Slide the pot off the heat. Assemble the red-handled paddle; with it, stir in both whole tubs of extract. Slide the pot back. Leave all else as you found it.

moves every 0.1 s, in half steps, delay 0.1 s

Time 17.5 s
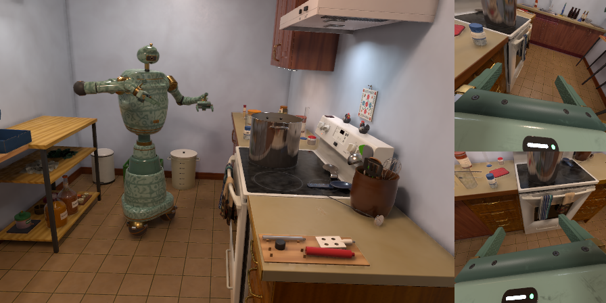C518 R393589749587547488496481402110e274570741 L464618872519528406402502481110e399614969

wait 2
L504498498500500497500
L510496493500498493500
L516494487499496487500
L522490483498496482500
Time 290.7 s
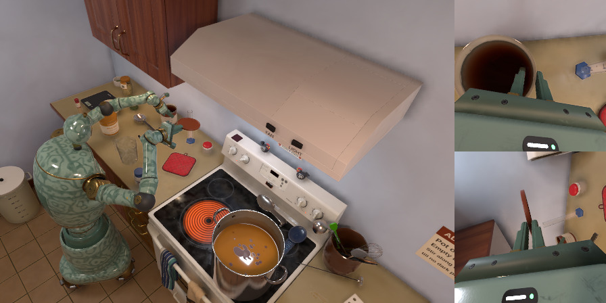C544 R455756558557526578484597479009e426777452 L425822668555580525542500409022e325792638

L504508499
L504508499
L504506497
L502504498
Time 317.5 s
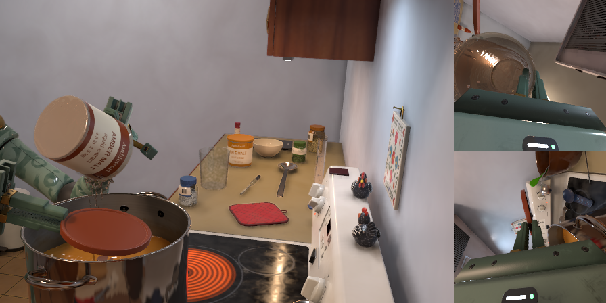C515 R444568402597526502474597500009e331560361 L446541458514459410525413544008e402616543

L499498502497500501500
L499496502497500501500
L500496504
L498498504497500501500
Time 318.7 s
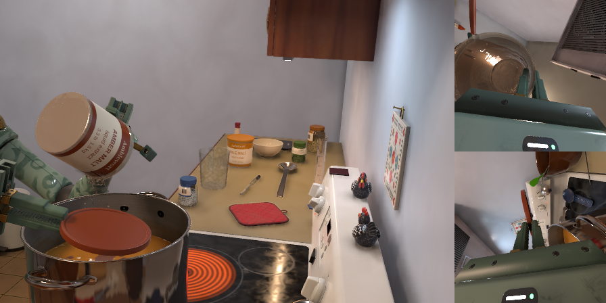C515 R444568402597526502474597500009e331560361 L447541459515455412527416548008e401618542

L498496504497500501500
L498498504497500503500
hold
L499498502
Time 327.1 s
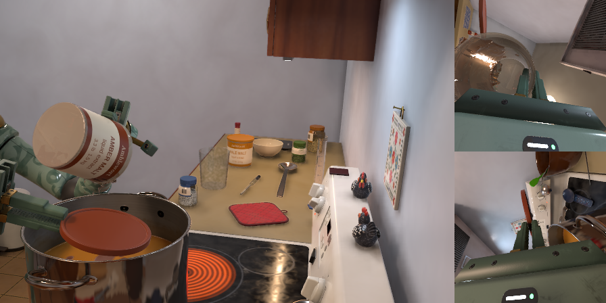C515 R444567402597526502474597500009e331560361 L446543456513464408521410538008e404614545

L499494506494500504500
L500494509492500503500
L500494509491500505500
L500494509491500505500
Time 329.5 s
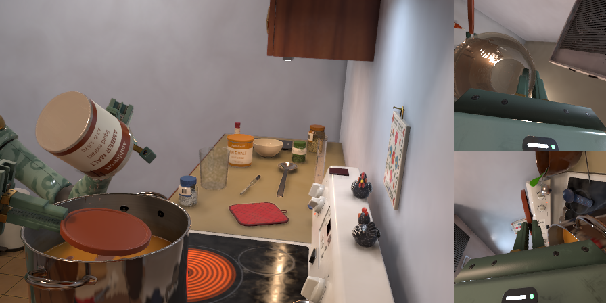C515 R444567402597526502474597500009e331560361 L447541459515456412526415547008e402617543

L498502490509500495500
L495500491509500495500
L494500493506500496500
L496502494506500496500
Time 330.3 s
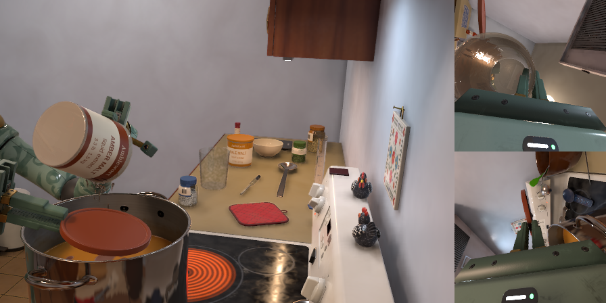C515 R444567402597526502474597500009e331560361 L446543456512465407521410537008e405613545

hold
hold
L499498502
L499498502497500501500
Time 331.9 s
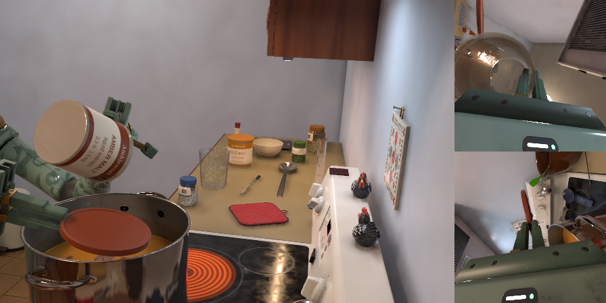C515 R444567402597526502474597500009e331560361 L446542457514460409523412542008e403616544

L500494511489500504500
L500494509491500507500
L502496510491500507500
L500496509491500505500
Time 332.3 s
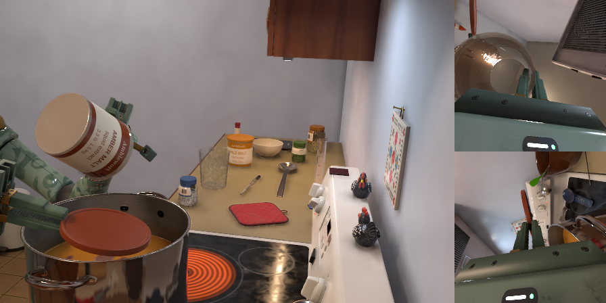C515 R444567402597526502474597500009e331560361 L447541459515454412527417548008e401618543

L499496508492500503500
L499496506494500504500
L500496504495500502500
L500496504495500502500
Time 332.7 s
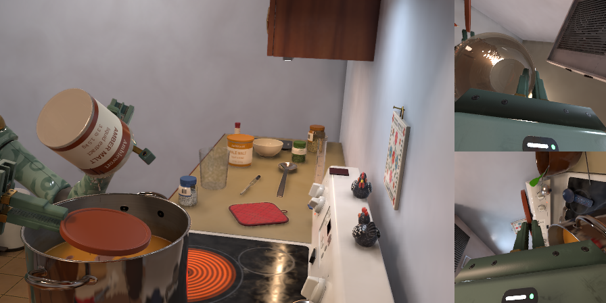C515 R444567402597526502474597500009e331560361 L447541461517451415529420552008e400620542

L500498504
hold
hold
L498498499
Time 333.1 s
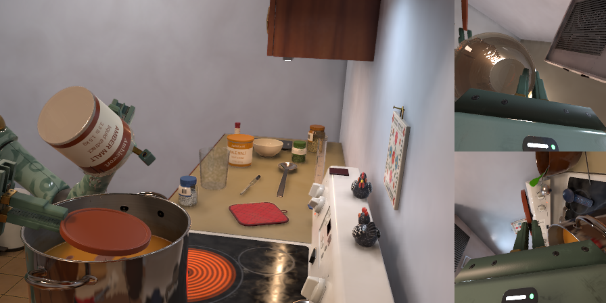C515 R444567402597526502474597500009e331560361 L447541462517449416530421554008e399620541

L499498497501500498500
L497500497503500497500
L497500497505500498500
L497500497505500498500
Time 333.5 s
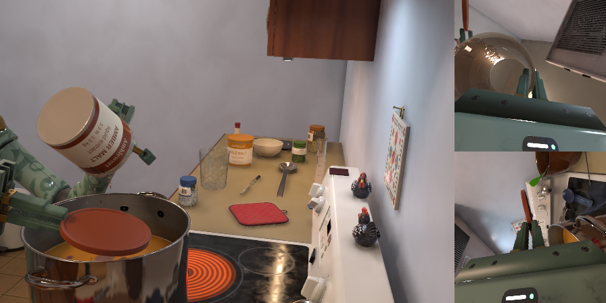C515 R444567402597526502474597500009e331560361 L447541461516451415529420552008e400619542

L498502495505500498500
L497502492506500496500
L496502489509500495500
L496502489509500495500
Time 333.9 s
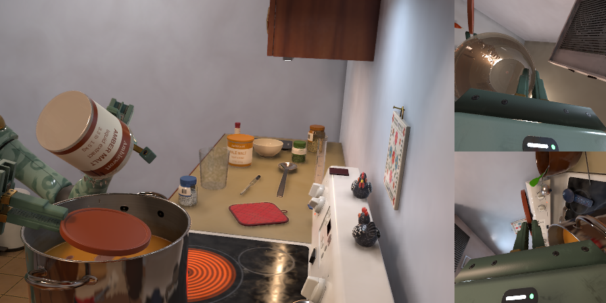C515 R444567402597526502474597500009e331560361 L447541459515455412527416548008e402617543

L497502492509500495500
L497502492509500495500
L497500492509500495500
L496500494506500496500
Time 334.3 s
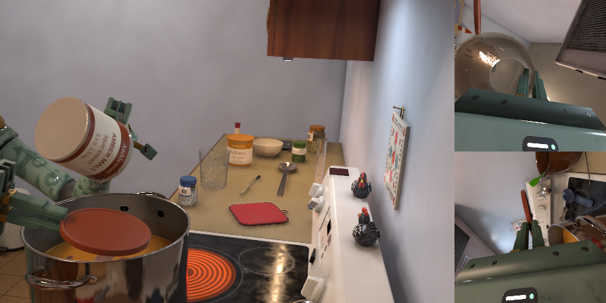C515 R444567402597526502474597500009e331560361 L446542457513461409523412542008e404615545

L496500494506500496500
L497500497
L499500497503500499500
L499502497503500499500
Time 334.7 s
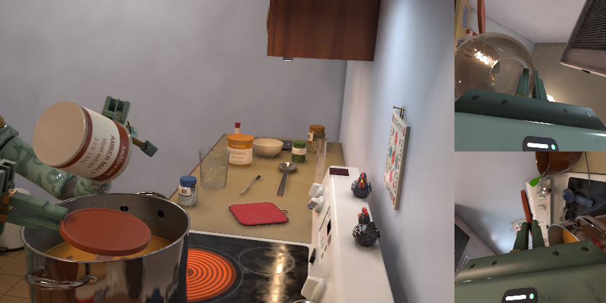C515 R444567402597526502474597500009e331560361 L446542456513464408521410538008e405613545

L498500499
hold
hold
L498498504497500501500
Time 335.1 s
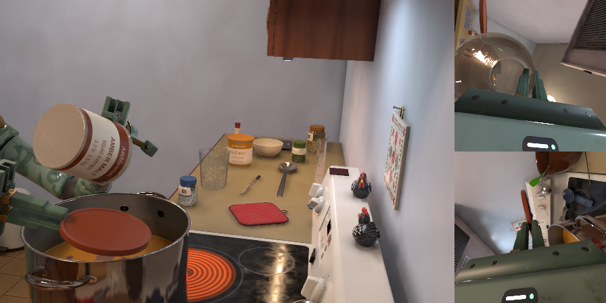C515 R444567402597526502474597500009e331560361 L446543456512465407521409537008e405613546

L498496504497500503500
L500496504495500502500
L499496506495500502500
L501496507494500504500
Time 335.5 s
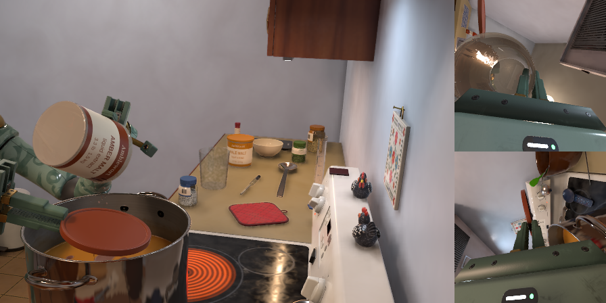C515 R444567402597526502474597500009e331560361 L446542456513463408522411539008e404614545

L500494509491500505500
L500494511489500504500
L500496511489500504500
L502496510491500507500
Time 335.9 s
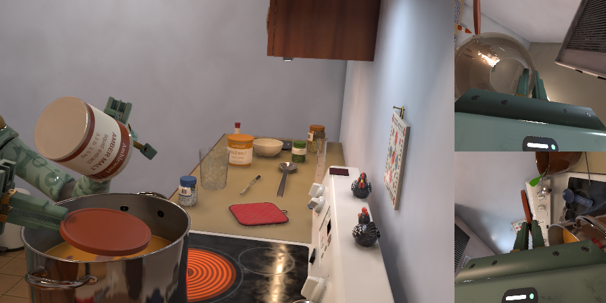C515 R444567402597526502474597500009e331560361 L446542458514458411525414545008e402617544

L502494510491500507500
L500496509491500505500
L500496509492500503500
L499496506493500501500
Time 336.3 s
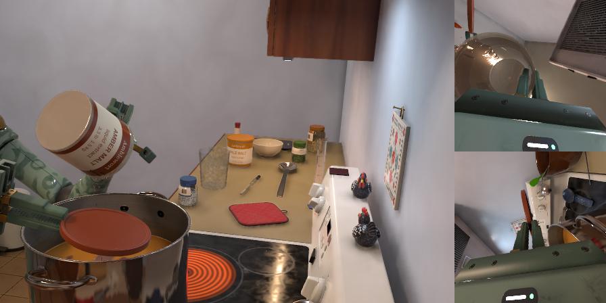C515 R444567402597526502474597500009e331560361 L447541460516452414529418550008e400619543

L499496506495500502500
L500496504497500503500
hold
hold
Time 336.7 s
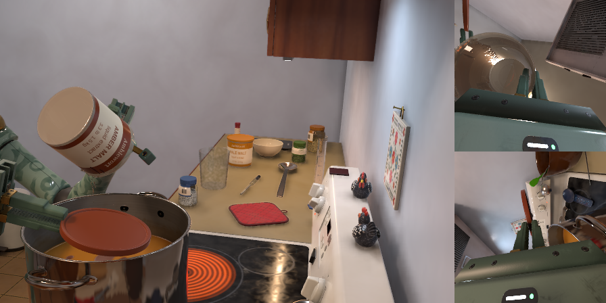C515 R444567402597526502474597500009e331560361 L447540461517450415530421553008e400620542

hold
hold
hold
hold
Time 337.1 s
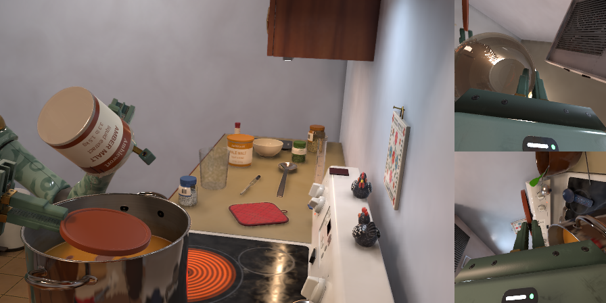C515 R444567402597526502474597500009e331560361 L447540461517450415530421553008e400620542

L499498502497500501500
hold
hold
hold
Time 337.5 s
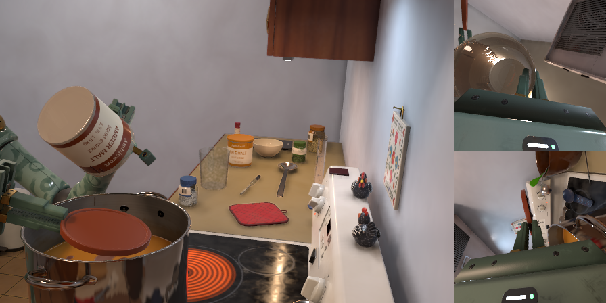C515 R444567402597526502474597500009e331560361 L447540461517449416530421554008e399620542

L498500499501500498500
L497500497503500497500
L497500497505500498500
L497500497505500498500
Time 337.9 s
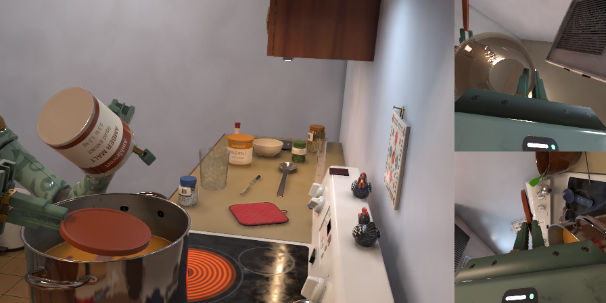C515 R444567402597526502474597500009e331560361 L447541461516451415529420552008e400619542

L498500495505500498500
L497502492506500496500
L495502491507500494500
L495502491509500495500
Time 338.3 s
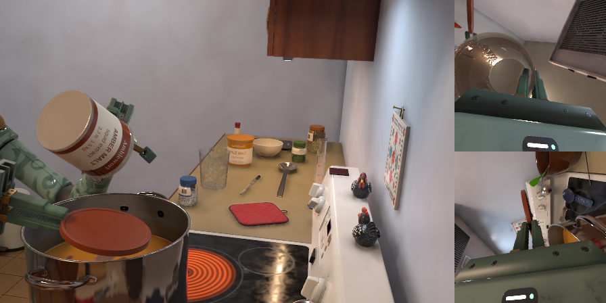C515 R444567402597526502474597500009e331560361 L447541459515454412527417548008e402617543

L497502492509500495500
L497502492509500495500
L497502492509500495500
L497502492508500497500
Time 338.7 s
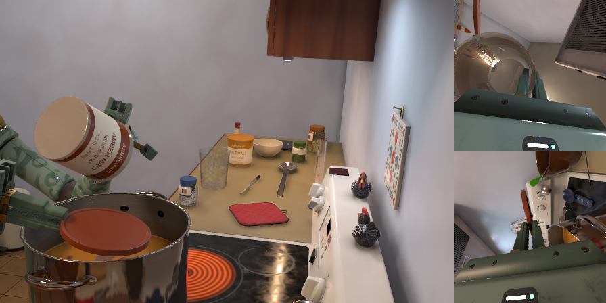C515 R444567402597526502474597500009e331560361 L446542457513460409523412542008e404615545

L496500494505500498500
L498500495503500497500
L497500497503500497500
hold
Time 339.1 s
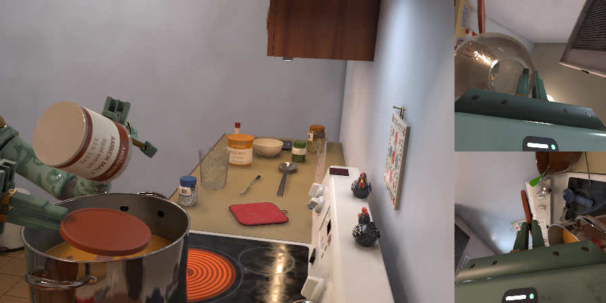C515 R444567402597526502474597500009e331560361 L446543456512464408521410538008e405613546

L498498499503500499500
hold
hold
L499498502497500501500
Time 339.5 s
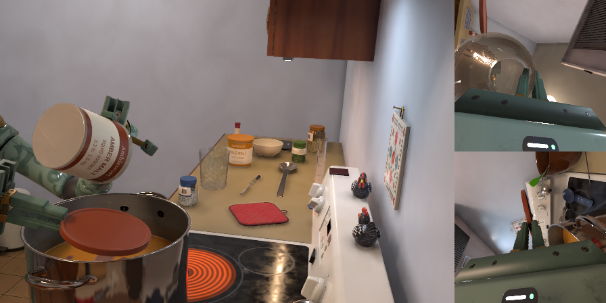C515 R444567402597526502474597500009e331560361 L446543456512465407521409536008e405613546

L500498504495500502500
L499496506495500502500
L499496506495500502500
L499496506494500504500
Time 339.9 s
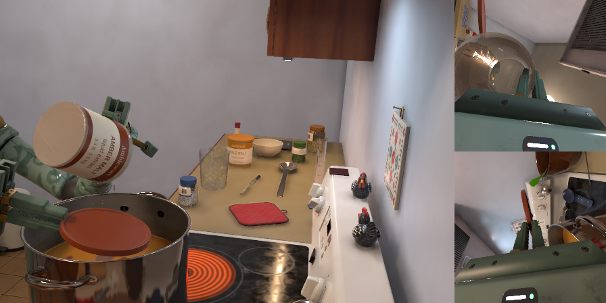C515 R444567402597526502474597500009e331560361 L446542457513462408522411540008e404614545

L501496507491500505500
L500496509491500505500
L502496512491500505500
L502494512489500506500
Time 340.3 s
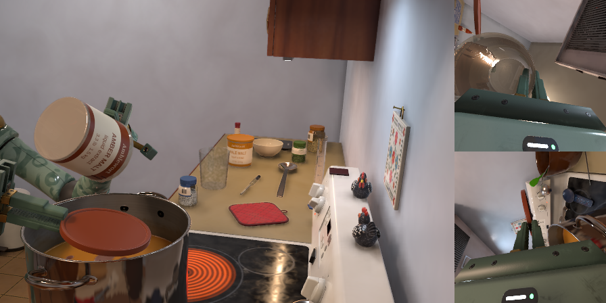C515 R444567402597526502474597500009e331560361 L447542458514458410525414544008e403616544

L502494512489500506500
L502494512489500506500
L502494512489500506500
L502494512489500506500
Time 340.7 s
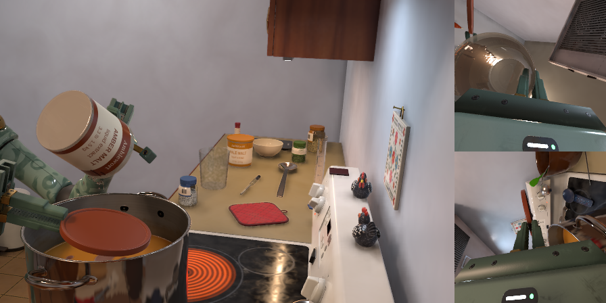C515 R444567402597526502474597500009e331560361 L447541461516451414529419551008e400619542

L502496512489500506500
L502496512489500506500
L502494512489500506500
L500494511491500505500
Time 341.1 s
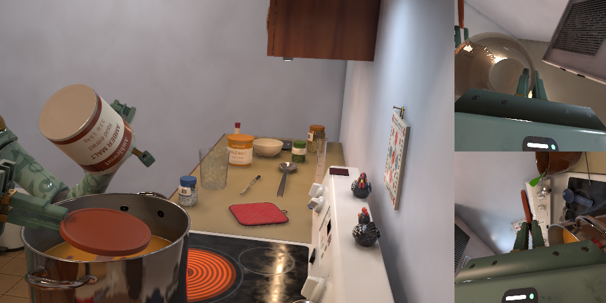C515 R444567402597526502474597500009e331560361 L448540463519445418533425558008e398622540

L499496508492500503500
L499496506495500502500
hold
hold
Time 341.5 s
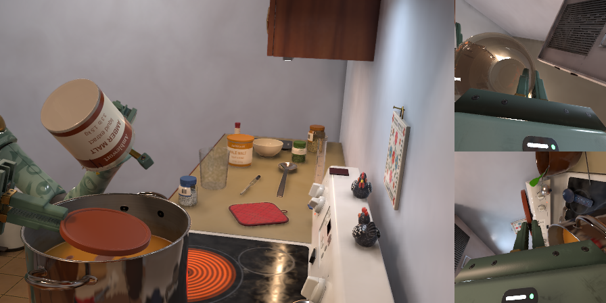C515 R444567402597526502474597500009e331560361 L448539465520442421534429561008e397623539

hold
hold
hold
hold
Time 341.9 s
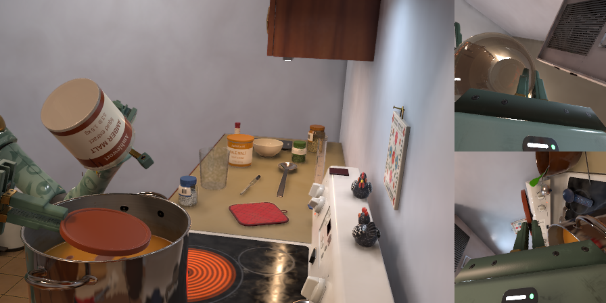C515 R444567402597526502474597500009e331560361 L448539465520442421534429561008e397623539

hold
hold
L498500499
L499500497503500499500
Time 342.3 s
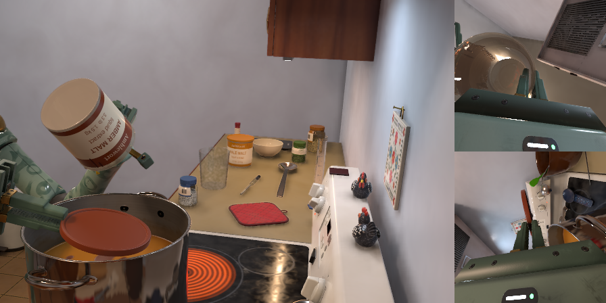C515 R444567402597526502474597500009e331560361 L448539465520442421534428561008e397623539

L497500492506500496500
L497502492509500495500
L497502492509500495500
L496502489509500493500
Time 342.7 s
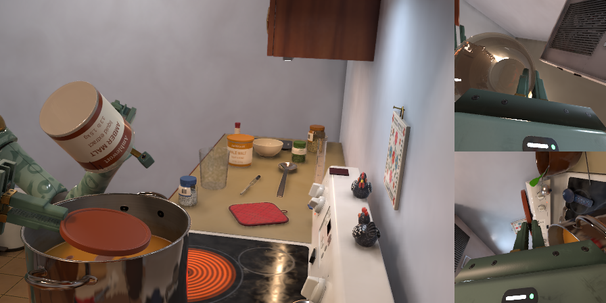C515 R444567402597526502474597500009e331560361 L448540463518446418532424557008e399621541

L494502489511500494500
L496502489511500494500
L496502489511500494500e499500497
L496504489509500495500e498502495
